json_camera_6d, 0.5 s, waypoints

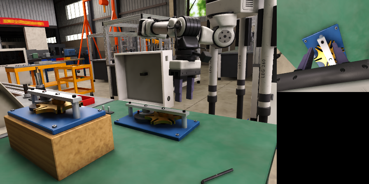R 153 16 660, 0 98 17, -75 11 -65, 51. Base. Camera 1091, -7 -97 -22
{"arm": {"position": [0.153, 0.016, 0.660], "rotation": [0.659, 0.133, -0.740, -0.752, 0.113, -0.650], "gripper": 0.051}, "base": [0.000, 0.000, 0.000]}

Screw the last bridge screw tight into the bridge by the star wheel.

{"arm": {"position": [0.174, -0.063, 0.678], "rotation": [0.903, 0.111, -0.416, -0.410, -0.077, -0.909], "gripper": 0.060}, "base": [0.000, 0.000, 0.000]}
